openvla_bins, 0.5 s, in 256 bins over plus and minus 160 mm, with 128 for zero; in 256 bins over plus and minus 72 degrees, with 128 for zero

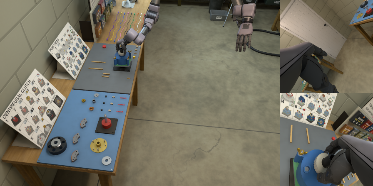R -143 -324 1857, 0 71 71, -69 -52 51, 53, tips 15 13 124, 24 81 126, 5 81 125, -12 43 56, -28 41 51. L 611 -281 1432, 11 89 44, 52 -43 74, 96, tips 15 12 123, 26 -105 124, 5 -106 125, -16 -106 122, -40 -102 103. Base. Camera 1213, 0 -71 -70

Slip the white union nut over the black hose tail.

128 128 128 128 73 75 159 128 120 128 128 134 128 128 134 128 128 128 128 128 128 128 128 128 128 128 128 128 255 128 128 128 128 128 128 128 128 128 128 128 128 128 128 128 128 128 128
